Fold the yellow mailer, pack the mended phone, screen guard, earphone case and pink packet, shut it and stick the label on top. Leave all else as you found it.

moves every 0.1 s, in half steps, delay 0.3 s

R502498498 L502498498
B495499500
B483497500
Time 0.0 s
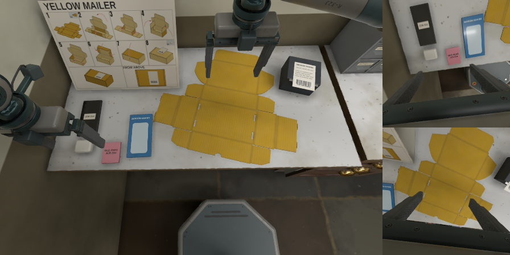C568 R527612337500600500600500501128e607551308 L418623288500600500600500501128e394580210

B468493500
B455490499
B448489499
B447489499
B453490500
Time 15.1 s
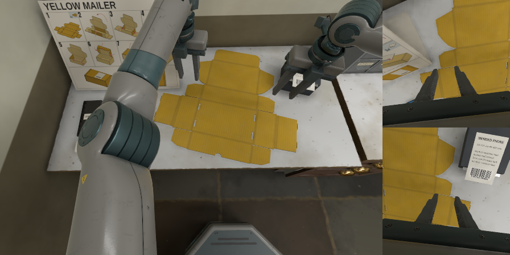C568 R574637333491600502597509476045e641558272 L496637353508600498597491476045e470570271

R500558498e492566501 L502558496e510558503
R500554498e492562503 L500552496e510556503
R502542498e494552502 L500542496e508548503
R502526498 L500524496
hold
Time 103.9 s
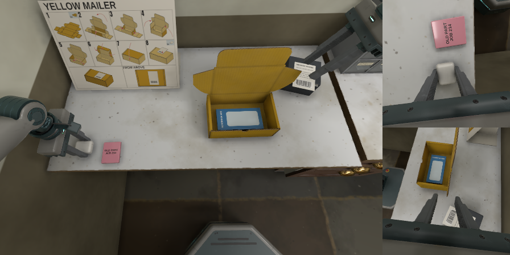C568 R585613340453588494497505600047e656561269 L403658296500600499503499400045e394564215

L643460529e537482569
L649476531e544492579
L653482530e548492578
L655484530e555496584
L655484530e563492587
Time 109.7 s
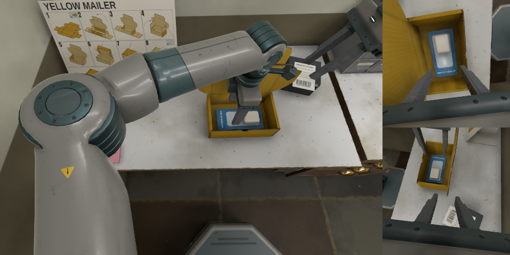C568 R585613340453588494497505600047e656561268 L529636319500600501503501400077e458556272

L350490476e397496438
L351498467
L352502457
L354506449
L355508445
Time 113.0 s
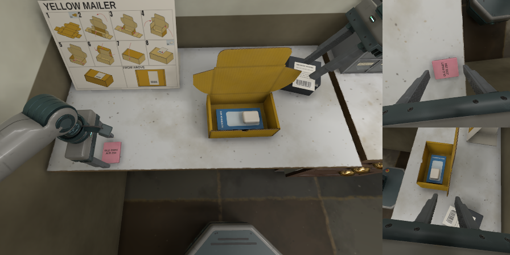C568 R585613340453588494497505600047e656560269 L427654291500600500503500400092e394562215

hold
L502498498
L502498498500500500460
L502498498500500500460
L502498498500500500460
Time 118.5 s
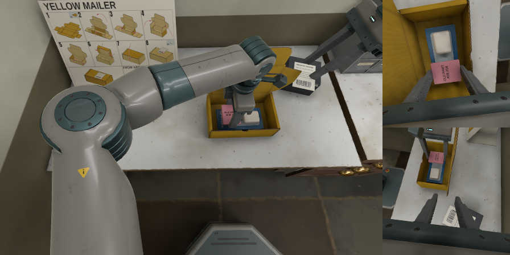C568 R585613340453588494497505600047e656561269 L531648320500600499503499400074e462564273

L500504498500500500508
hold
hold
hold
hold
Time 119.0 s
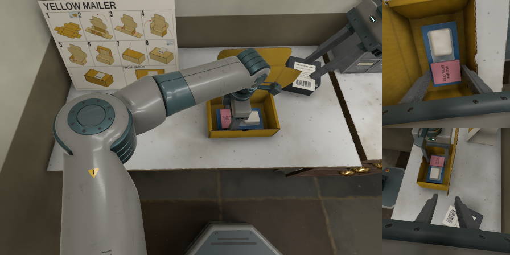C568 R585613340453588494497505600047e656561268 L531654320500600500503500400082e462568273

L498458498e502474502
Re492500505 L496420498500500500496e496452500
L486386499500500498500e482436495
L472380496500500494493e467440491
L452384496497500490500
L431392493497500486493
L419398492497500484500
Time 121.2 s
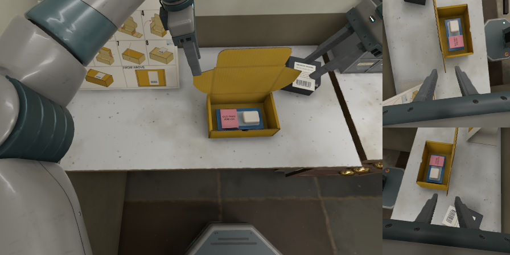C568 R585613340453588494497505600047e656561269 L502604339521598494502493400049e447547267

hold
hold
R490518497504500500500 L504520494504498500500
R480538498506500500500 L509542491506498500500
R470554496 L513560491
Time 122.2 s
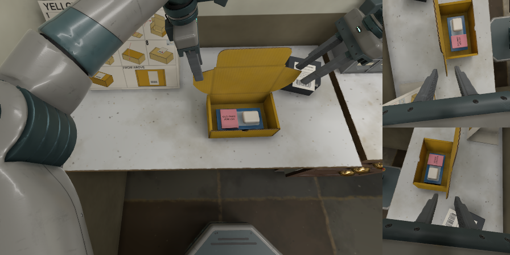C568 R581620340453588496497503600034e656565269 L504612339521598498503497400034e446551267

hold
hold
hold
R502498498502500500466 L500498498500500500466
hold
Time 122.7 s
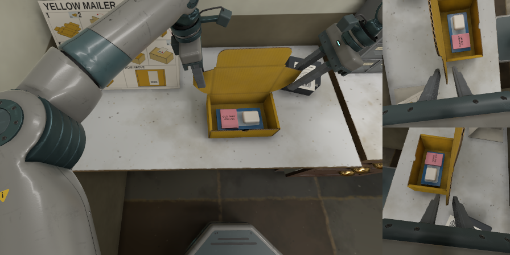C568 R577628340453588496498503600034e653570269 L506622338521598498503497400034e446556267

hold
R500498498
L500498496
hold
hold
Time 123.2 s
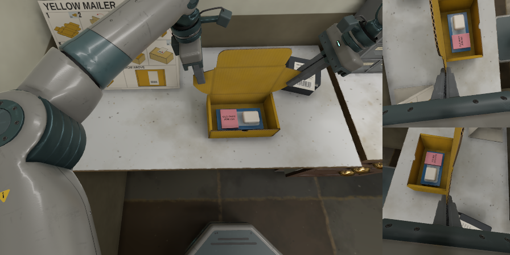C568 R577628340453588497498503600002e654570269 L506622338521598498503497400002e446556267

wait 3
R498498498
hold
hold
R497498490500516500500 L501498492500484500500e496496496
R497498484500530500500 L501498488500468500500e485492491
R496498478502544500500 L503498484502456500500
R496498476502548500500 L505498482502452500500
R494498476502550500500 L505498482502450500500
R494498476500550500500e533486483 L507498481500448500500
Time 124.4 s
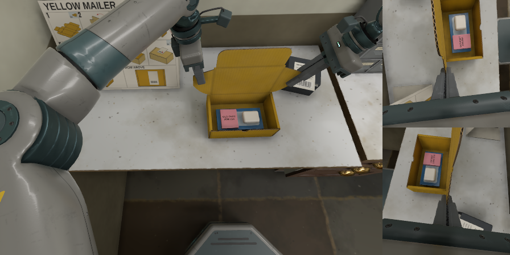C568 R577628339453588500505502600002e656570268 L506622338521598500509498400002e444555266

R492498479500550500500e523484488 L507498481500448500500
R490498479500550500500e515482493 L509498481500448500500
R488498479500550500500 L509498481500448500500
R488498479500550500500 L511498483500448500500
R486498479500550500500 L511500483500450500500e502486500
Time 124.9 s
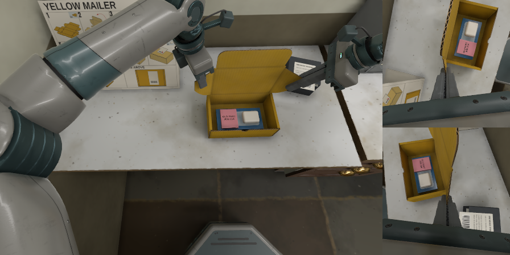C568 R576628335457588517538501593002e666567263 L506622335519598508542499409002e439554263

R486498481500550500500 L513500485500450500500
R485498483500550500500 L513500485500450500500
R485498483500550500500 L515500487500448500500
R483498485500550500500 L515500487500448500500
R483500487500550500500 L515500489500448500500
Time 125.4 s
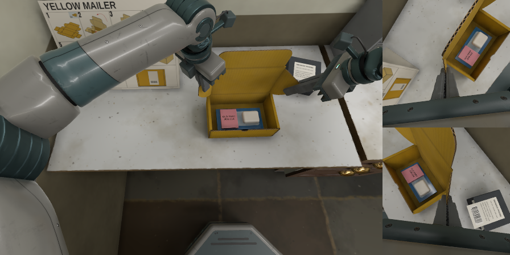C568 R574628332465588532567500574002e668564262 L508622332515598515571500429002e437551262

R481500489498552500500 L515500489500450500500
R481500489498552500500 L515500491498450500500
R479500492498550500500 L515498493498450500500
R479500492498550500500e440498529 L517500493498450500500e529490514
R479500494498550500500e440500527 L518500495500450500500
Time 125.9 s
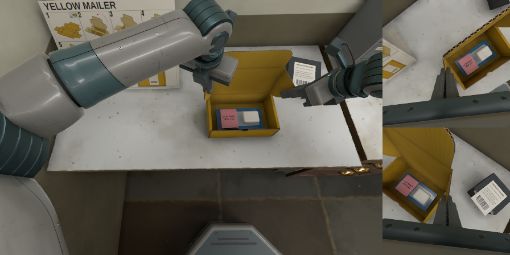C568 R571628329478588543589499546002e663563265 L511622330509598520591500459002e439549263

R480500496498550500500e434500527 L518500495500450500500
R480500498498550500500e428500528 L518500497500450500500
R482502497502548500500 L516500497502452500500
R487508491514536501500 L513506489514464499500
R493514487530520502500 L508512479530480500500
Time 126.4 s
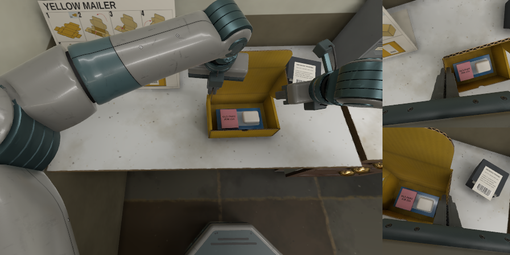C568 R567628328494588547599500513002e652563270 L514622329502598521600500492002e444547265

R496518480540508501500 L504516472542492501500
R500522478546502500500 L501520466546498500500e465512485
R500524480548498500500 L501524466546502502500e471516488
R503526482548496500500 L502526468546504502500
R503522484542494499500 L502524472540506503500
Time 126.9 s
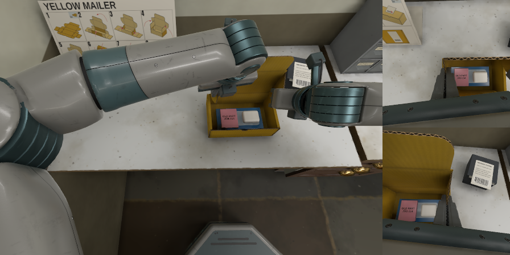C568 R565630327505581559599502490002e645566273 L516623327496594534599498515002e444547265

R503518486534492497500 L502520476532508503500
R503516490528492496500 L501518482524508504500
R503514492524492496500 L501516484520508504500
R501510492516494497500 L501512488514506505500
hold
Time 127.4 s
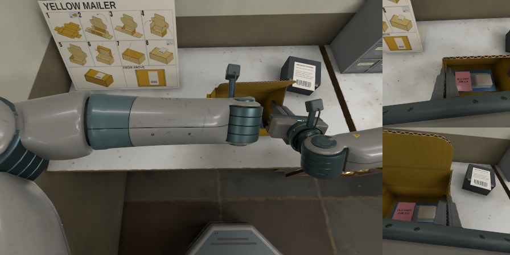C568 R565634324503559581600504494002e646575272 L516628322496578562599496511002e438551263

hold
hold
hold
hold
L502502498496502500520
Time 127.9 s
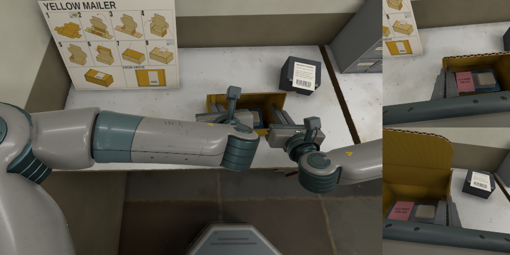C568 R565636323501549587600503497002e646580271 L515630320497571571600497508002e438556263

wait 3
R500500498
hold
L502498500498500500500
L500496498
L501480482
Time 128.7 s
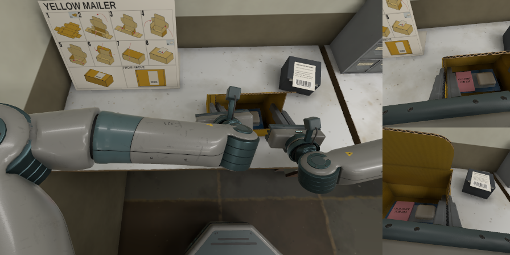C568 R565636323501549587600503497002e646580271 L516630320497571570600497507021e437556263

L500452454e496468494
L501420436500500500509e493448490
L499398430e489432485
L495388442498504502516e482424477
L495388460494512504500e475418468
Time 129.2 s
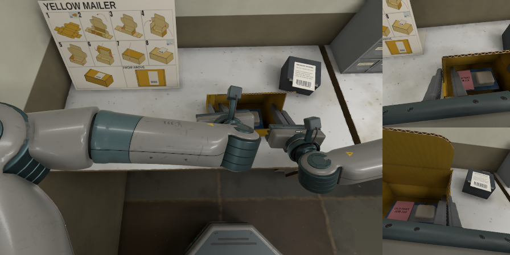C568 R565636323500550587600503498002e646580271 L516628318497572570600497507022e437554262

L497404482491522511504
L504426498487532513500
L509450509483538515503
L513466515483542515500
L516474519483542517503
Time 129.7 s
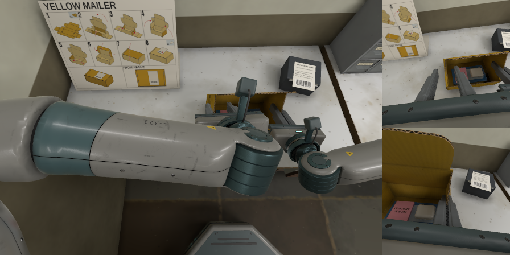C568 R565636323500550587600503498002e646580271 L515610308499573569600498504044e433539258

L516480519483544517500
L516482521483544517500
L516482521483544515500e508478497
L518482521483544515505
L518482521483544515500
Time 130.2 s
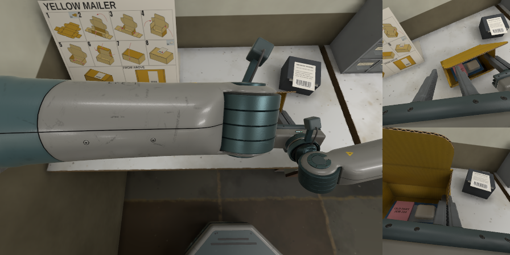C568 R565636323501550587600503498002e646580271 L517601311508581558596509474049e430532253

L516484521483544515500
L516484521483544515500
L516484521483544517505
L516484521483544517500
L518486519483544517500
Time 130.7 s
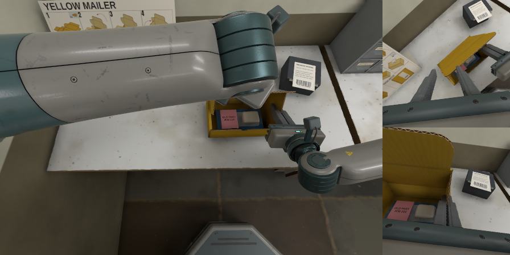C568 R565636323501550587600503498002e646580271 L520598315514588545583514446054e433528254

L516484519483544517500
L516486519483544517505e554496530
L514486521483542517500
L516486521483542517500
L518484519483544517500
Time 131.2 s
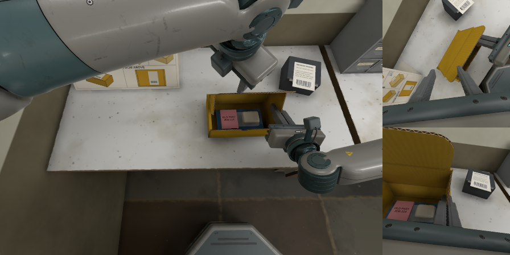C568 R565636323501550587600503498002e646580271 L523595320515595529561515422059e440527258

L518486519483544517505
L518488519483544517500
L521494518483544517500
L525502518483544517500
L537524511485538513500e589518531
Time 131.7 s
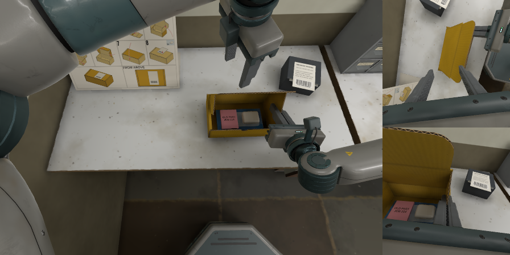C568 R565636323501550587600503498002e646580271 L526593324510599514534510406069e451527264

L552556502491526511500
L551568490494514506503
L536558479
L520538472
L506528469
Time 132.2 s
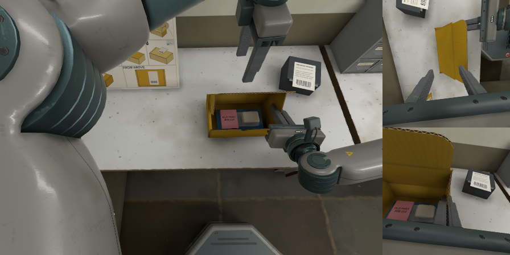C568 R565636323501550587600503498002e646580271 L532595328502600501506501400069e467529270

L502528468
L502532470
L502536472
L502542476
L503542482500500500497
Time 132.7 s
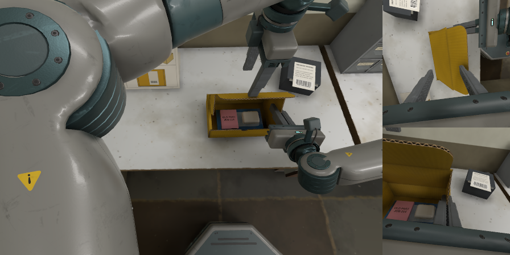C568 R565636323501549587600503498002e646580271 L537604323500600500504500400072e469533271

L501540488e498518504
L501536492502500500496
L500532494
L500526496
L500524498
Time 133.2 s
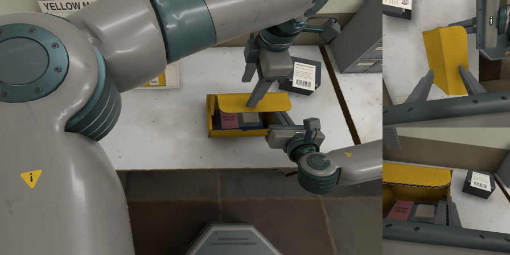C568 R565636323501549587600503498002e646580271 L537611319500600500504500400069e467536272

L500520498496500498493
L500520496488500499500
L500518496480500500496
L500520494474500498500
L500518496482500499495
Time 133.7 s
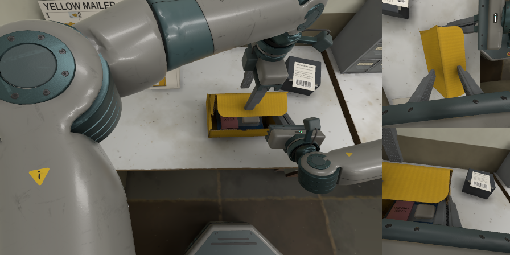C568 R565636323501549587600503498002e646580271 L537616319500600500503500400060e467538272

L500516500502500500500
L500516502518500501494
L500514502528500500500
L500514502532500500493e471484490
L500512504532500502500
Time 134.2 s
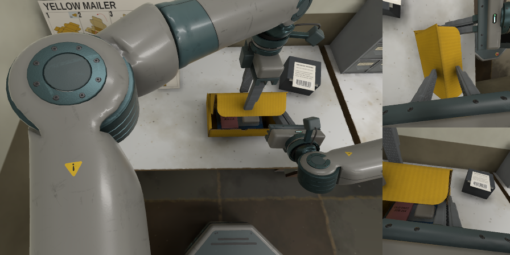C568 R565636323501549587600502498002e646580271 L537618319500599488503488401053e470542274

L500510502526500500500
hold
L500506500508500499500
hold
hold
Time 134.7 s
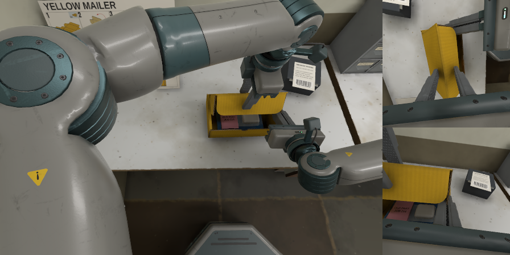C568 R565637323501549587600503498002e646580271 L537620320500600508503508400042e465538272

hold
R500498498500500500514
hold
hold
hold
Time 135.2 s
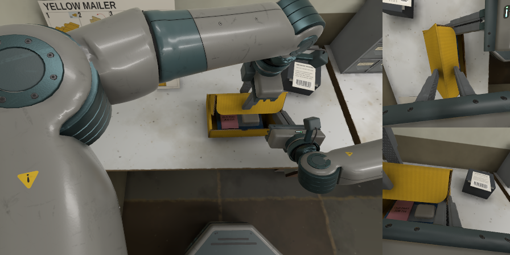C568 R565636323501550587600503498002e646580271 L537620320500599512503512401042e464538271

R499494492
R499478462e498486504
R503458430498498500503e500482502
R514448419496488496500e530462496
R530454427491476491500 L498504498500498500496
R545468454489466487500 L500504500500498500490
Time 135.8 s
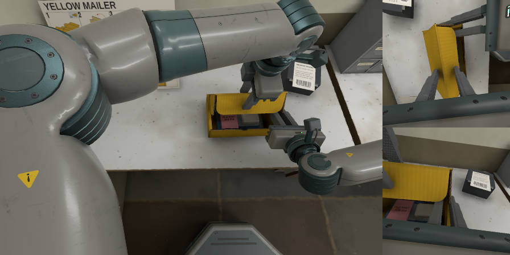C568 R565636321501550587600503498016e646580271 L537620320500599512503512401042e464538271

R552482478485460483505
R552490494485458483500 L500502498500500500507
R546496502485456483504e606428444
R537500507485454483500
R527500510483454483505
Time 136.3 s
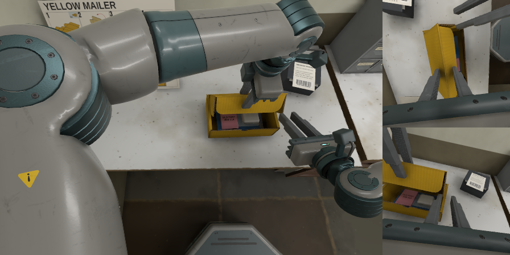C568 R571628310490554583599497514024e658570267 L537620320500599512503512401035e464538271

R519502513483454483500
R513502515483454485505
R507504515485454485500
R503504516485454485505e505426486
R503506516485454483500e490418495
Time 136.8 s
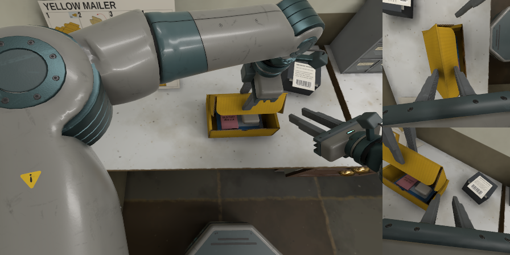C568 R578628312474565571589489543033e675557257 L537621320500599511503511401042e464538271

R501506518485456483505e474422504
R499504518485456483500e469430508
R497504518485456483506e463440513
R495504518485456483500e459452517
R493502519485456483506e462476521
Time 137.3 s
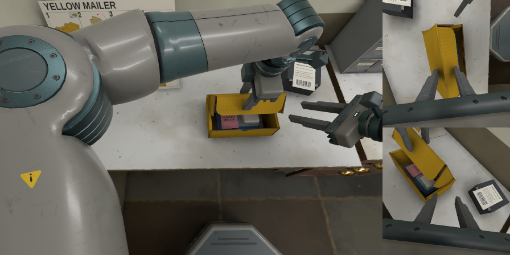C568 R579630315462576553570486570048e677543254 L537621320500599511503511401042e464538271

R489502517485454483500e468506525
R489502515485454483507e472532528
R485502509485454485500
R483502507485454485508
R478502504485452485500
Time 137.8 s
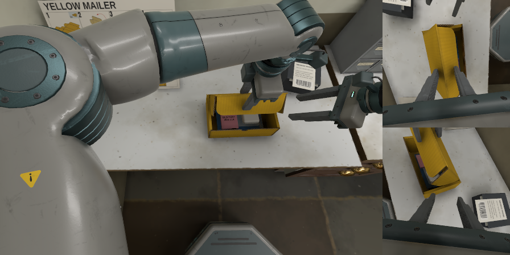C568 R579632319459585533544488589060e671535257 L537621320500599511503511401042e464538271

R474506504485454485505
R468524502487458485500
R464542501489466487500
R470540498491476493500
R482526499496488496500
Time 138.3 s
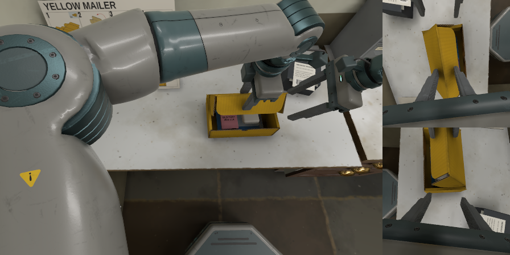C568 R576632321461592510514495599080e664542263 L537621320500599511503511401042e464538271

hold
hold
hold
hold
R498508502500498498500e486502505
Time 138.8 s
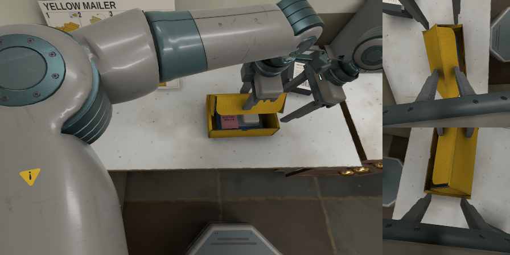C568 R571639322465594499497500600080e655548268 L537621320500599511503511401042e464538271

R494516504500496498500
R492524505
R492526501 L498502500504500500500
R496520498 L495510492514496501500
L497520482526496502500
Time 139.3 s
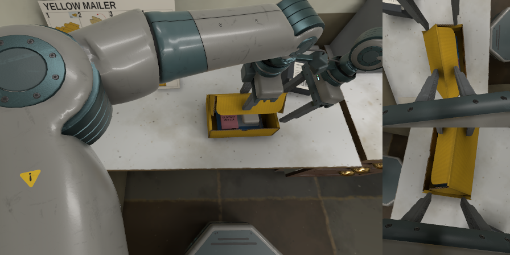C568 R571640322466594499497500600080e653548269 L537621320500599511503511401042e464538271

L496528476534496501500
L496530476536498501500
L498530478536498501500e492496497
L498532480536498503500
L498532480536498503500
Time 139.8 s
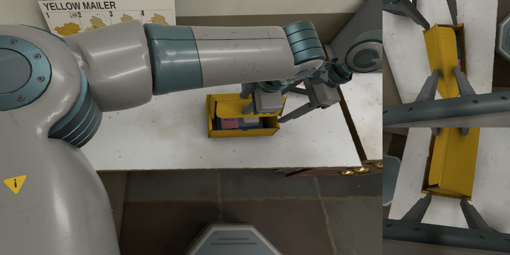C568 R570642323466594499496500600080e653550269 L537623317499597525504525403043e462537271

L499534482536500501503
L499532482530500502500
L501530484524500500500
L501530484518500501500
L501528484514500499500
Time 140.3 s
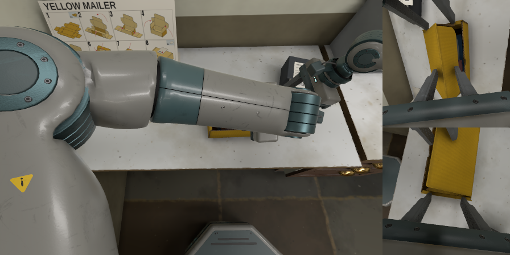C568 R570642323465594499496500600080e653550269 L537629314497587548504549413046e461538270

L501520488
L499512492
hold
hold
hold
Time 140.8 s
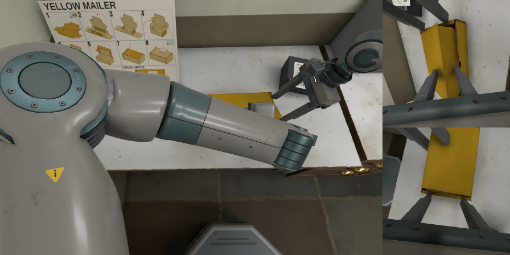C568 R570642323466594499496500600080e653550269 L537634311497581558504558419047e463543272

hold
L500504494482502501505
L499506488466504501507
L499504488456502499500e487478493
L501502488450502498500e492484495
L501502488450500496500e498494498
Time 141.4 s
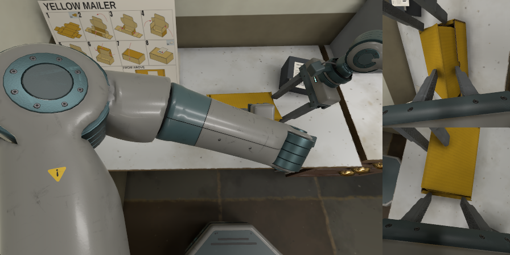C568 R570642323465594499496500600080e653550269 L537635310497582557504557418052e463543272

L501504490448500496500e502506502
L501508492448500496500
L501512492448500498496
L502514494450500498500
L502516496454500498495
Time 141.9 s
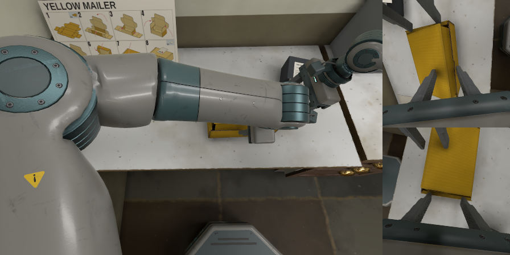C568 R570642323465594499496500600080e653550269 L537636308499596528503528404054e461540271

L502518498464500497500
L502518498476500498500
L500516500486500499500
L500514500
hold
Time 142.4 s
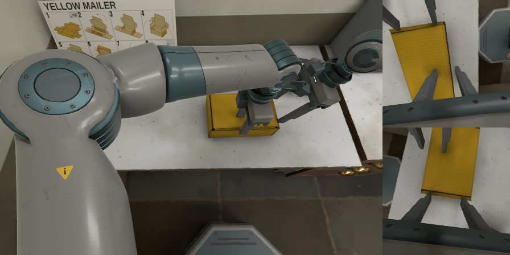C568 R570642323465594499496500600080e653550269 L537638308500600496504496400048e465547273

hold
hold
hold
hold
hold
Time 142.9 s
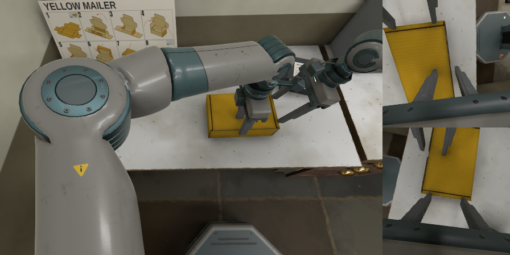C568 R570642323465594499496500600080e653550269 L537641308501599490504490401048e466550274

R502470498504500496500
R504434500508502493490e505450490
R510414501519506490500e509420483
R518422503531512486492
R522446502539514481500
R526464504542516479491 L496496498
R527476506542516479500e493444487 L484472501500492500500
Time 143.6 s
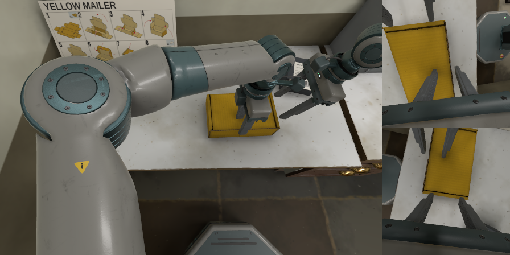C568 R571635323468595503497496600070e654544268 L538641308501599490504490401047e466550274

R527482506542516479493e491466493 L470448506500484502497
R527488506544516478500e488482499 L465440513502470502500
R527490506544516478493e488500505 L463452517502460502500
R527492508547516480500 L464468521502454502500
R527494510547514482495 L464478525502452502500e485482493
